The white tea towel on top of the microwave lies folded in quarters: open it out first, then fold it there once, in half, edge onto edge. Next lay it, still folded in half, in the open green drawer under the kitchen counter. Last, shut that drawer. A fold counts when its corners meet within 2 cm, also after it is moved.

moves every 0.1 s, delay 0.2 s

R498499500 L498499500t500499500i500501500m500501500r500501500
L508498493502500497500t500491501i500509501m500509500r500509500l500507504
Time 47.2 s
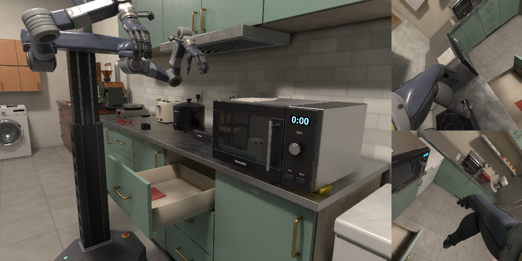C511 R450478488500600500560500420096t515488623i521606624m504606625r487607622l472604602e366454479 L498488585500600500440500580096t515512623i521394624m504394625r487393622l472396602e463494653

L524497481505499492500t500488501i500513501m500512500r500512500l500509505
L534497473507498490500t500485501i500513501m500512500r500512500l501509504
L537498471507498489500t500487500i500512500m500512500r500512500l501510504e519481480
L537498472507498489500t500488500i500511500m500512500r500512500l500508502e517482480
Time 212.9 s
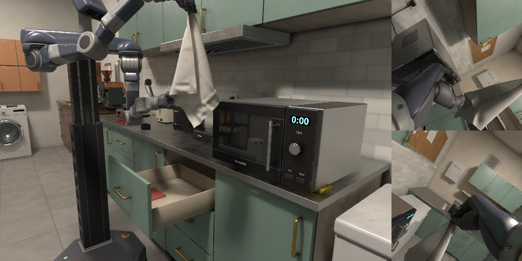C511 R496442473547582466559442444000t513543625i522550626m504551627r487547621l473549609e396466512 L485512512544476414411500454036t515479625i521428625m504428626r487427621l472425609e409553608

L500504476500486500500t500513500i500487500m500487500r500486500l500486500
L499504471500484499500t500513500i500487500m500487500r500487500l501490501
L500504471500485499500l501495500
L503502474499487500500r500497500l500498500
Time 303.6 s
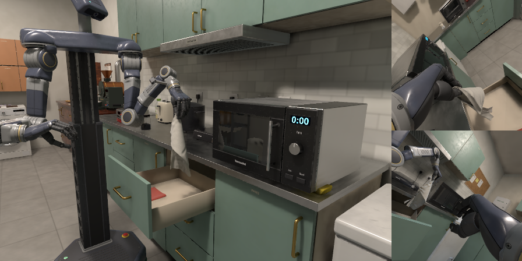C511 R387554471574564522561423519023t515528624i521566625m504566625r487566622l472568609e319551525 L479541543501600494440505580000t513461626i519449626m504449626r487453621l473451609e416548577

L499511498506486506500
L500511499507486506500
L500510499507485506500
L501510499505485505500
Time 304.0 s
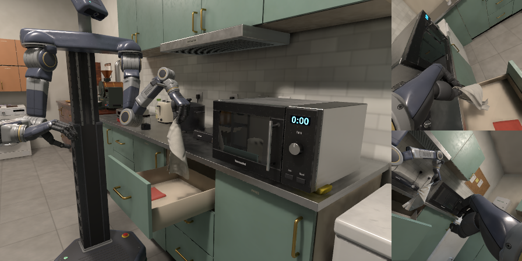C511 R387554471574564522561423519023t515528624i521566625m504566625r487566622l472568609e319551525 L479547542491600503423491564000t513461626i519449626m504449626r487453621l473451609e414548576

L501510499503485505500
L501510500500484506500
L501510501498484505500
L501509501497484505500
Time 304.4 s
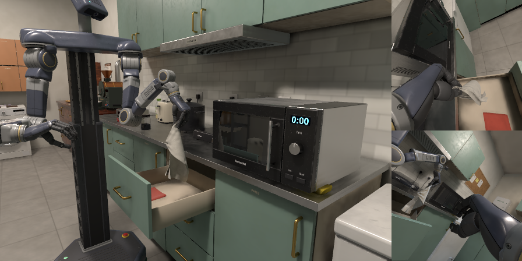C511 R387554471574564522561423519023t515528624i521566625m504566625r487566622l472568609e319551525 L479552542481598508412479543000t513461626i519449626m504449626r487453621l473451609e414547573

L501509501497484505500
L501509501497484505500
L501509501497484505500
L502509501497484505500
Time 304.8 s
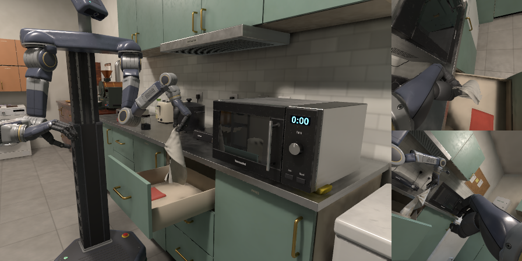C511 R387554471574564522561423519023t515528624i521566625m504566625r487566622l472568609e319551525 L479556541472596498406473521000t513461626i519449626m504449626r487453621l473451609e413547573

L502509501497484504500e496498495
L501509501497483505500
L501508500496483505500
L501509500497484504500
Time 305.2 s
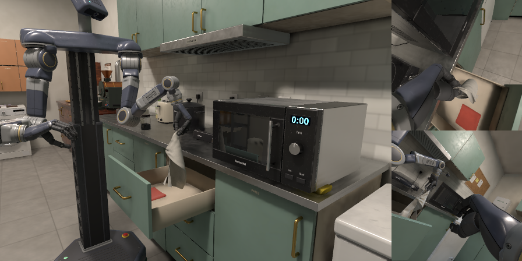C511 R387554471574564522561423519023t515528624i521566625m504566625r487566622l472568609e319551525 L480560541466593486406466499000t513461626i519449626m504449626r487453621l473451609e412546572

L501510500498484503500
L502510501498483502500
L502511500499483502500
L502511500499483501500
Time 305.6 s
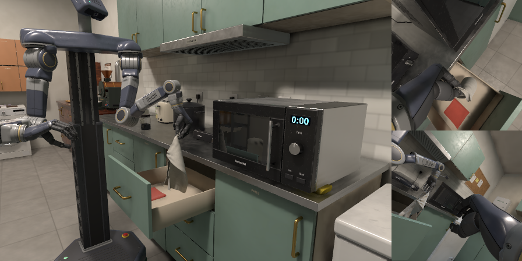C511 R387554471574564522561423519023t515528624i521566625m504566625r487566622l472568609e319551525 L481565540466590471413459474000t513461626i519449626m504449626r487453621l473451609e410546572

L502510499499483501500
L502511499499483501500
L502511499499483501500
L502511499499483501500
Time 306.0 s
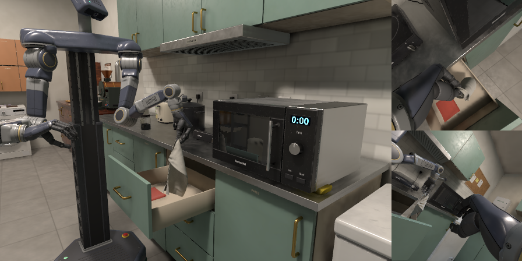C511 R387554471574564522561423519023t515528624i521566625m504566625r487566622l472568609e319551525 L482570539472589463422457455000t513461626i519449626m504449626r487453621l473451609e409546572

L502510499499482502500
L501510499499482502500
L501510499499484501500
L501506500499491500500
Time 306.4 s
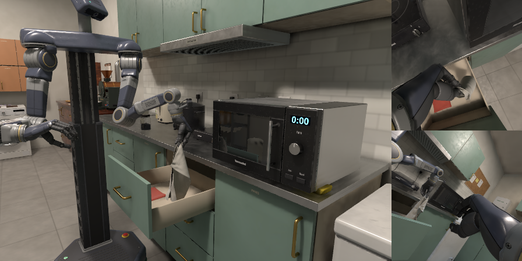C511 R387554471574564522561423519023t515528624i521566625m504566625r487566622l472568609e319551525 L483575538481587455438454437000t513461626i519449626m504449626r487453621l473451609e407546571

hold
hold
L500499502500500500500
hold
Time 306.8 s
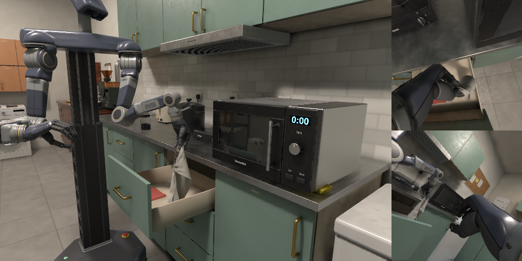C511 R387554471574564522561423519023t515528624i521566625m504566625r487566622l472568609e319551525 L484578537488587452448453429000t513461626i519449626m504449626r487453621l473451609e406545570

hold
hold
L500500501
hold
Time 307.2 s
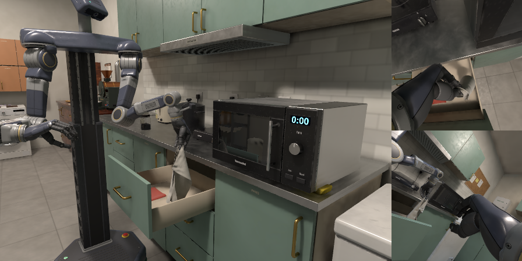C511 R387554471574564522561423519023t515528624i521566625m504566625r487566622l472568609e319551525 L484577537488587452448453428000t513461626i519449626m504449626r487453621l473451609e406545570

hold
hold
hold
hold
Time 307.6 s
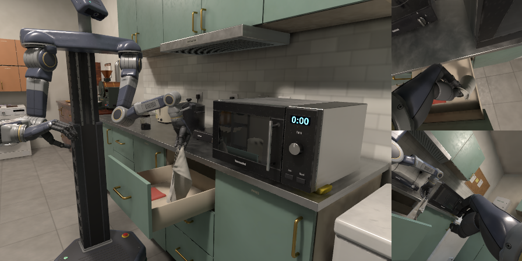C511 R387554471574564522561423519023t515528624i521566625m504566625r487566622l472568609e319551525 L484578537488587452448453428000t513461626i519449626m504449626r487453621l473451609e406545570

hold
hold
hold
hold
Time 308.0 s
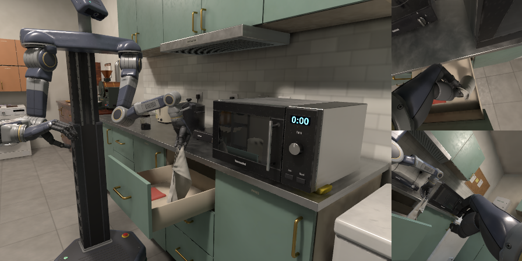C511 R387554471574564522561423519023t515528624i521566625m504566625r487566622l472568609e319551525 L484578537488587452448453429000t513461626i519449626m504449626r487453621l473451609e406545570

hold
hold
hold
hold
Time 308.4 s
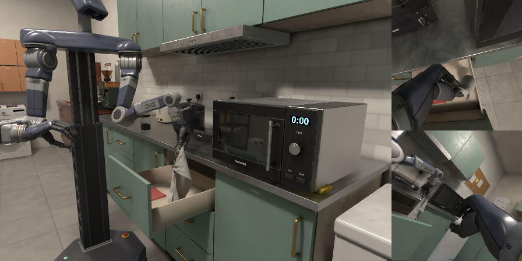C511 R387554471574564522561423519023t515528624i521566625m504566625r487566622l472568609e319551525 L484578537488587452448453429000t513461626i519449626m504449626r487453621l473451609e406545570

L504507502
L509515502
L510519503
L508519504500499500500
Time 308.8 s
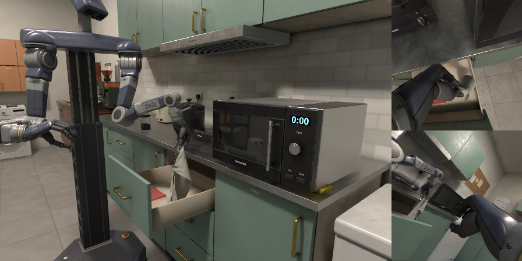C511 R387554471574564522561423519023t515528624i521566625m504566625r487566622l472568609e319551525 L485579537488587452448453429000t513461626i519449626m504449626r487453621l473451609e407545570

L500519507500496500500
L491520509500494501500e492504510
L484520510501493502500
L481518511501492502500
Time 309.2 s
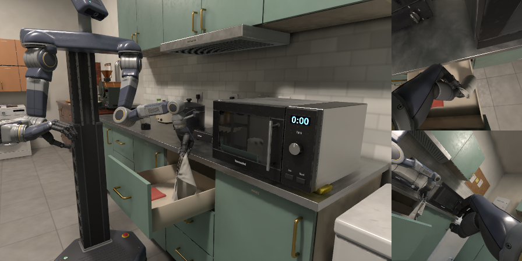C511 R387554471574564522561423519023t515528624i521566625m504566625r487566622l472568609e319551525 L487589539489587451451453427000t513461626i519449626m504449626r487453621l473451609e406547573

L481518512501492502500
L482518511501492502500
L482518511501492502500
L481518512501492502500
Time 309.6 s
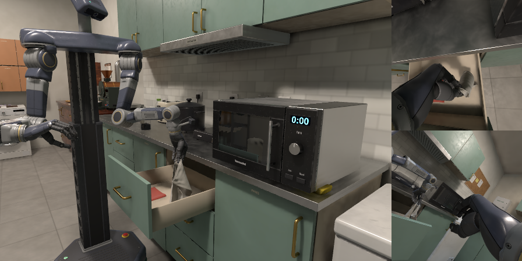C511 R387554471574564522561423519023t515528624i521566625m504566625r487566622l472568609e319551525 L480596543492587452461452421000t513461626i519449626m504449626r487453621l473451609e403549580

L481518512501492502500
L481518512501492502500
L482518511500492501500
L483518511500492501500e533499551
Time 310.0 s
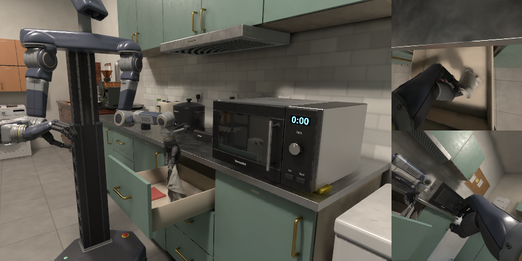C511 R387554471574564522561423519023t515528624i521566625m504566625r487566622l472568609e319551525 L472605548496588452472453416000t513461626i519449626m504449626r487453621l473451609e402552594

L482518513501493502500e526495536
L480518513501492503500e517494526
L480517512501492503500e512495519
L480517511502493502500
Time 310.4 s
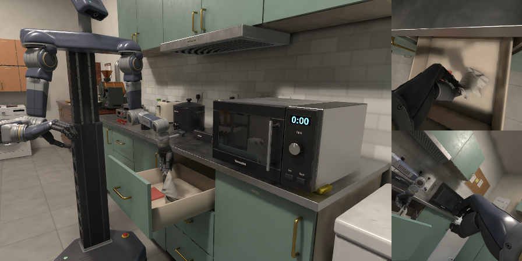C511 R387554471574564522561423519023t515528624i521566625m504566625r487566622l472568609e319551525 L465613552500588453483453413000t513461626i519449626m504449626r487453621l473451609e414551615

L480517512502494502500
L480516512502494502500
L480516512503493501500
L480516512503493501500
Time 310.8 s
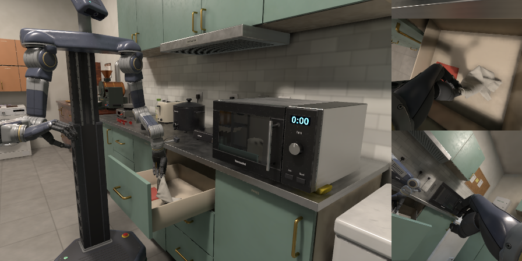C511 R387554471574564522561423519023t515528624i521566625m504566625r487566622l472568609e319551525 L456621557502589455495455411000t513461626i519449626m504449626r487453621l473451609e418549623

L481516511502493502500
L481517512502493502500
L481516512502493502500
L480516512503493502500e491501500
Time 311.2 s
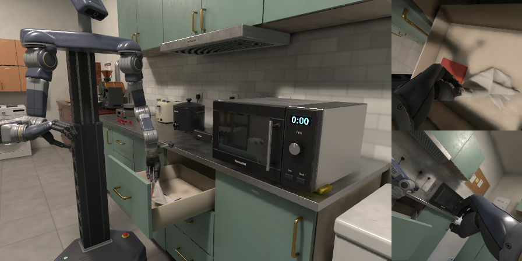C511 R387554471574564522561423519023t515528624i521566625m504566625r487566622l472568609e319551525 L447629562505591459505459409000t513461626i519449626m504449626r487453621l473451609e419548626

L480517511503494501500e479503496
L480516510502494501500e472503494
L481515511502493502500e471503493
L483514510502494502500e474502491
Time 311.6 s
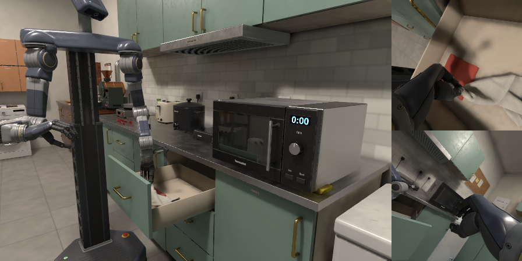C511 R387554471574564522561423519023t515528624i521566625m504566625r487566622l472568609e319551525 L439636567508593463516463409000t513461626i519449626m504449626r487453621l473451609e415548626

L489509506502496501500e484501493
L496503502e494500496
hold
L500500501
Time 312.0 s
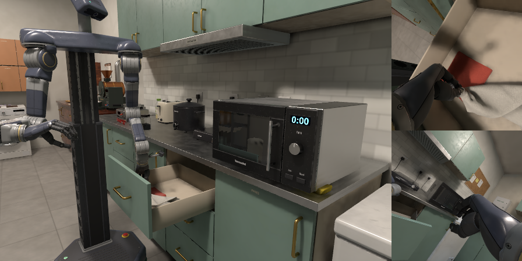C511 R387554471574564522561423519023t515528624i521566625m504566625r487566622l472568609e319551525 L432642571509594467524466409000t513461626i519449626m504449626r487453621l473451609e404549623

L500499501
L506489496499504499500
L514477491498509498500
L517472488497512497500
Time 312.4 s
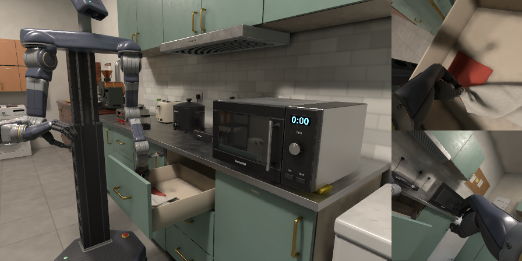C511 R387554471574564522561423519023t515528624i521566625m504566625r487566622l472568609e319551525 L432642571509594467524466409000t513461626i519449626m504449626r487453621l473451609e404549623

L518471487497513497500
L518471487498513497500
L518471488498512497500
L518470487498512497500
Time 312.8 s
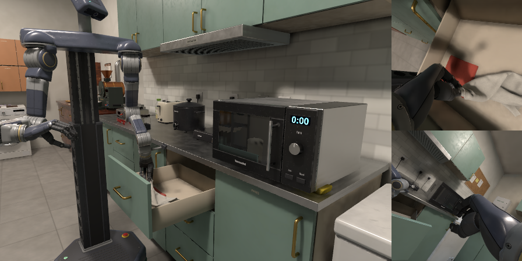C511 R387554471574564522561423519023t515528624i521566625m504566625r487566622l472568609e319551525 L440629565506592462505462408000t513461626i519449626m504449626r487453621l473451609e404549624

L519470487498512497500
L518471487497512497500
L517470489497512497500
L515469489498511495500
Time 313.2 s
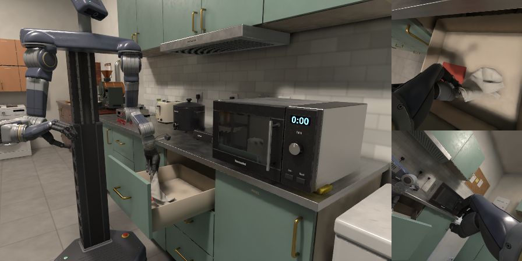C511 R387554471574564522561423519023t515528624i521566625m504566625r487566622l472568609e319551525 L448616559502591458486459410000t513461626i519449626m504449626r487453621l473451609e404549622

L515468490500510493500
L514468490500509492500
L513467491500508492500
L512467491501508492500
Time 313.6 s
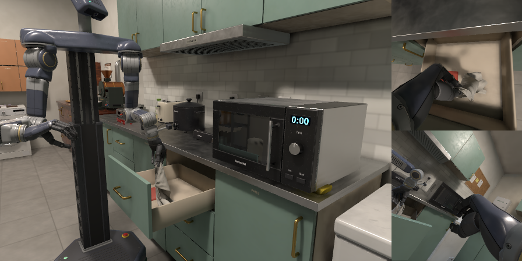C511 R387554471574564522561423519023t515528624i521566625m504566625r487566622l472568609e319551525 L456600553503590456466460415000t513461626i519449626m504449626r487453621l473451609e405550619

L512467491501509491500
L512467492500509491500
L511466492500509491500
L510465493500508491500
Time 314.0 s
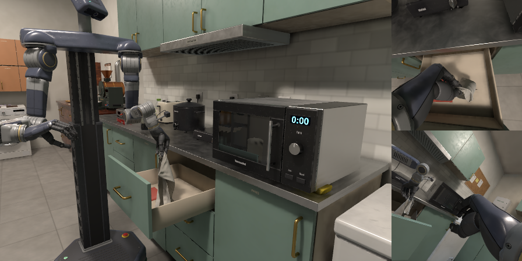C511 R387554471574564522561423519023t515528624i521566625m504566625r487566622l472568609e319551525 L461587550508590457452465419000t513461626i519449626m504449626r487453621l473451609e406551616

L508465494500507490500
L505465495499507489500
L503464496499506488500
L502463497499506487500
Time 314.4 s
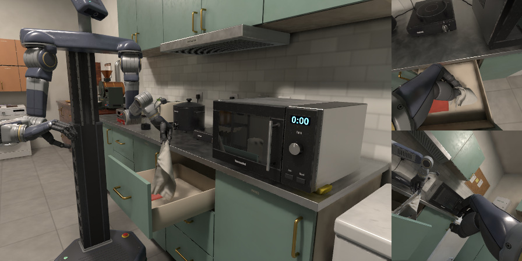C511 R387554471574564522561423519023t515528624i521566625m504566625r487566622l472568609e319551525 L466572546516588456438474426000t513461626i519449626m504449626r487453621l473451609e407552612

L501464497499506487500
L501464498499506488500
L502464498499506488500
L502464498499505488500
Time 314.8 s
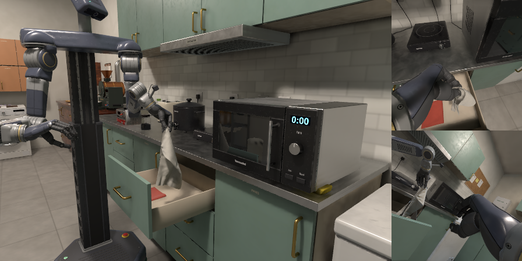C511 R387554471574564522561423519023t515528624i521566625m504566625r487566622l472568609e319551525 L467555544528583453427486433000t513461626i519449626m504449626r487453621l473451609e408552612

L502465497499505488500
L501477498499504492500
L500491500
hold
